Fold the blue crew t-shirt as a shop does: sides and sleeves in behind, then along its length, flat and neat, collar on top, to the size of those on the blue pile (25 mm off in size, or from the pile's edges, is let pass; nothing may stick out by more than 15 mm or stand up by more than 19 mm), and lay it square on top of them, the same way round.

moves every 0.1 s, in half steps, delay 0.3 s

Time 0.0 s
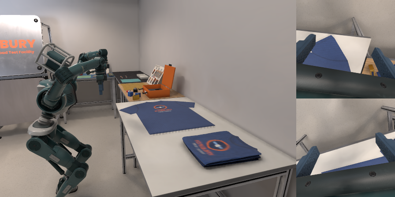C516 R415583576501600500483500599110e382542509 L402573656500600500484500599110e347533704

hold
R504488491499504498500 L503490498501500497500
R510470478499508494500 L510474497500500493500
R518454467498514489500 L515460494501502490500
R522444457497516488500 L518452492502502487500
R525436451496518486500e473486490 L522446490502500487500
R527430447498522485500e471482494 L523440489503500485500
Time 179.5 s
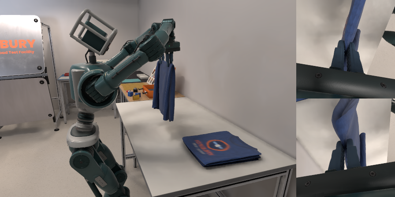C516 R531530514508598516403512477007e504504439 L522530550514599491404512475007e467509604

B508463497
B508464498
B508465498
B507467497
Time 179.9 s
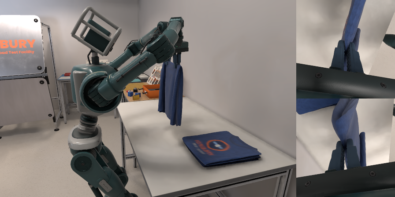C516 R538530500508598515403512477007e510504427 L529531536514599491404512476007e474509592

B507469497
B507471498
B506473498
B505475498
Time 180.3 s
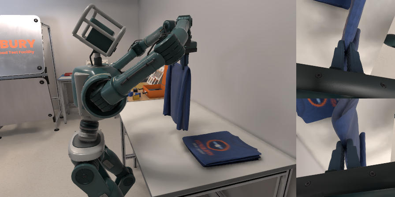C516 R545530485508598515403512478007e516504412 L536531521514599491404512476007e481509577

B505477498
B505480499
B504483499
B503485499
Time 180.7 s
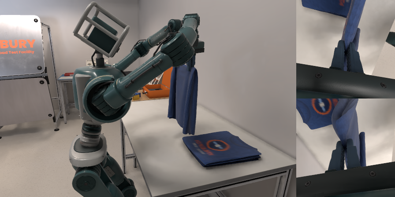C516 R550530473508598515403512479007e521504400 L541531510514599491403512477007e487509566

B503488499
B502491499
B501494499
hold
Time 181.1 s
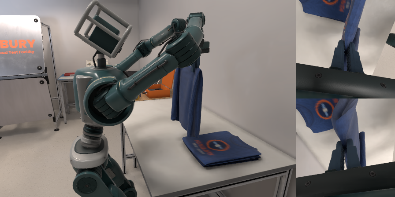C516 R553530466509598515403512479007e525504392 L545530502514599491403512477007e492509557

hold
hold
hold
hold
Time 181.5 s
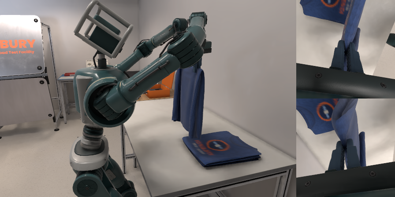C516 R554530464509598515403512479007e525504390 L546530500514599491403512477007e493509556

hold
hold
hold
hold
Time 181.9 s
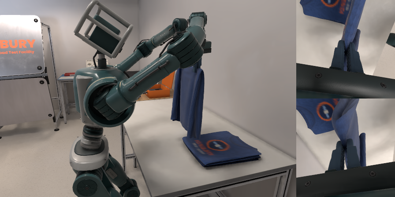C516 R554530464509598515403512479007e525504390 L546530501514599491403512477007e493509556

hold
hold
hold
hold
hold
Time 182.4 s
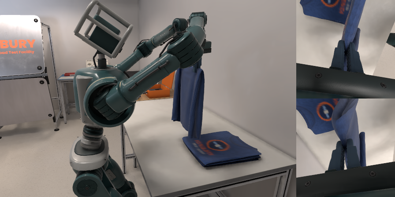C516 R554530464509598515403512479007e525504390 L546531501514599491403512477007e493509556

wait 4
R524502498500500493500 L523502496502498492500
R547506493501498486500 L544504493504498486500
R558506492503498482500 L555506491504498484500
R556506493503500482500 L555506491504498484500
R554504494503500482500 L552504493503498482500
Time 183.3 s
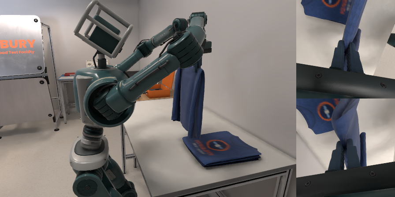C516 R557531464512598516403515479007e525505390 L549531500518598492404516477007e494509554

R554504494503500482500 L551504496503496482500
R554506494504500484500 L551506496504496484500
R554506497504500484500 L553506495504498484500
R552506498504500484500 L551506496504498484500
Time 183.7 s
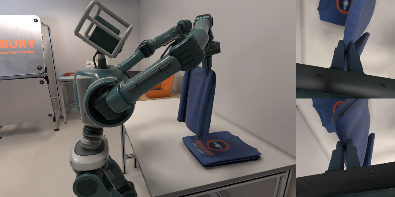C516 R569532462524595518406528479007e527507388 L561532498530595495407528476007e496509550

R552506498504498484500 L550504499504498484500
R552506498504498484500 L550506499504498484500
R551506500504500484500 L548506500504498484500
R549506501504500484500 L547506501504498484500
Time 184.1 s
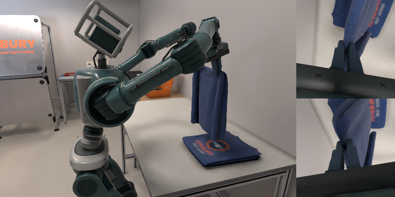C516 R580533462534592520410538480007e528509388 L571533498539592498411538475007e499510547

R548506502505500485500 L548506502504498486500
R549506504505502485500 L548506502504498486500
R549508504504500486500 L547506505504498486500
R546508508504500486500 L546506508504500486500
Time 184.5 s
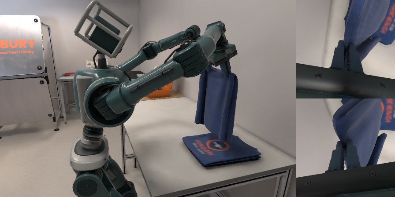C516 R591535462544587523415549480007e529511388 L581535497550587502416549475007e501511544

R544506509504500486500 L544508509504500486500
R547506510504500486500 L544506509503498485500
R547506510504502486500 L547506510504498486500
R548506511505502485500 L548506511504500486500
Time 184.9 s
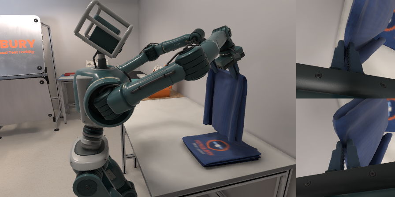C516 R602536463553580526421558482007e532515390 L593536499559581505422558476007e504514540

R551506512505502485500 L549506513504500486500
R551506512504500486500 L549506513504500486500
R548508511504500486500 L549508513504500486500
R548508511504502486500 L549506513504498486500
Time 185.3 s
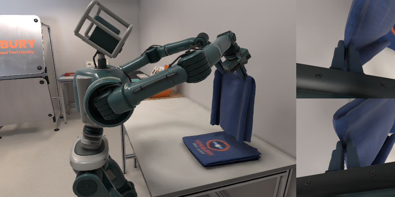C516 R613538465561574528427566485007e534518394 L603538501567574507429566476007e507517537

R548508511504502486500 L546506512504498486500
R546506512504500486500 L544508512504500486500
R544508512503500489500 L542508513505500488500
R539508512503502489500 L540508509503500489500
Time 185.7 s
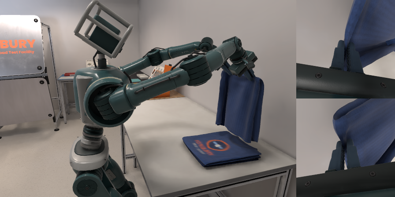C516 R624540468568567529433573487007e536521399 L614540504573567509436573478007e510521532

R536510509503502489500 L536508509501500490500
R530510508504500491500 L530510508502500492500
R526510506502500492500 L525510507503498494500
R522512506 L522514506501498495500
